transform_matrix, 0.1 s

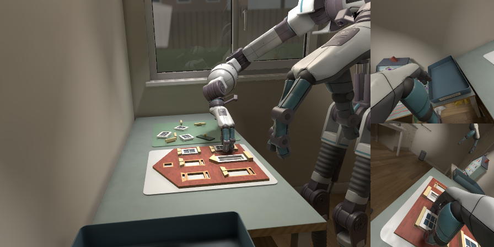R 517 -141 35, 0 1 -100, 20 98 1, 52, tips 21 20 153, 30 93 155, 5 93 155. L 673 483 286, 0 0 -100, -100 0 0, 119, tips 21 13 152, 30 -130 154, 6 -130 154. Base. Camera 977 780 418, -28 -92 -26, -95 30 -5
right matrix: -0.980 0.197 -0.002 0.517 0.197 0.980 0.009 -0.141 0.004 0.008 -1.000 0.035; gripper: 0.052; thumb: 0.021 0.020 0.153; index: 0.030 0.093 0.155; middle: 0.005 0.093 0.155
left matrix: 0.001 -1.000 0.000 0.673 -1.000 -0.001 0.000 0.483 0.000 0.000 -1.000 0.286; gripper: 0.119; thumb: 0.021 0.013 0.152; index: 0.030 -0.130 0.154; middle: 0.006 -0.130 0.154
base: 0.000 0.000 0.000

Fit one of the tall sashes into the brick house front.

right matrix: -0.980 0.197 -0.001 0.518 0.197 0.980 0.011 -0.141 0.003 0.011 -1.000 0.035; gripper: 0.053; index: 0.030 0.094 0.155
left matrix: 0.001 -1.000 0.001 0.673 -1.000 -0.001 0.000 0.484 0.000 -0.001 -1.000 0.287
